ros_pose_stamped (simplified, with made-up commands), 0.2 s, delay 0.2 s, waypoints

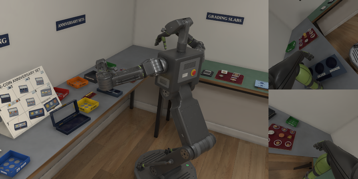R 471 -274 276, 0 0 -100, 100 0 0, 96, tips 15 -12 123, 21 106 124, 4 106 125, -13 107 122, -28 104 102. L 430 279 73, -1 0 -100, -48 88 0, 92, tips 15 7 124, 24 -101 126, 6 -100 125, -10 -40 66, -21 -39 60. Base. Camera -1049 1329 944, 67 -59 -45, -63 -77 6
right_pose: {position: {x: 0.4709, y: -0.2736, z: 0.2759}, orientation: {x: -0.707, y: -0.707, z: 0.001, w: 0.001}}
right_gripper: {position: 0.0960}
right_thumb: {thumb_x: 0.0150, thumb_y: -0.0120, thumb_z: 0.1231}
right_index: {index_x: 0.0211, index_y: 0.1056, index_z: 0.1242}
right_middle: {middle_x: 0.0040, middle_y: 0.1063, middle_z: 0.1253}
right_ring: {ring_x: -0.0125, ring_y: 0.1067, ring_z: 0.1216}
right_little: {little_x: -0.0281, little_y: 0.1044, little_z: 0.1022}
left_pose: {position: {x: 0.4301, y: 0.2790, z: 0.0732}, orientation: {x: 0.248, y: -0.969, z: 0.000, w: 0.004}}
left_gripper: {position: 0.0923}
left_thumb: {thumb_x: 0.0147, thumb_y: 0.0069, thumb_z: 0.1244}
left_index: {index_x: 0.0237, index_y: -0.1007, index_z: 0.1257}
left_middle: {middle_x: 0.0062, middle_y: -0.1002, middle_z: 0.1255}
left_ring: {ring_x: -0.0095, ring_y: -0.0399, ring_z: 0.0663}
left_little: {little_x: -0.0213, little_y: -0.0387, little_z: 0.0595}
base: {forward: 0.0000, left: 0.0000, turn_left: 0.000}

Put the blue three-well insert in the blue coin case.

right_pose: {position: {x: 0.4707, y: -0.2739, z: 0.2759}, orientation: {x: -0.707, y: -0.707, z: 0.000, w: 0.000}}
left_pose: {position: {x: 0.4302, y: 0.2763, z: 0.0492}, orientation: {x: 0.197, y: -0.980, z: -0.001, w: 0.004}}
left_thumb: {thumb_x: 0.0148, thumb_y: 0.0069, thumb_z: 0.1244}
left_index: {index_x: 0.0236, index_y: -0.1006, index_z: 0.1257}
left_middle: {middle_x: 0.0061, middle_y: -0.1004, middle_z: 0.1255}
left_ring: {ring_x: -0.0097, ring_y: -0.0400, ring_z: 0.0661}
left_little: {little_x: -0.0209, little_y: -0.0388, little_z: 0.0591}
base: {forward: -0.0006, left: 0.0005, turn_left: 0.001}
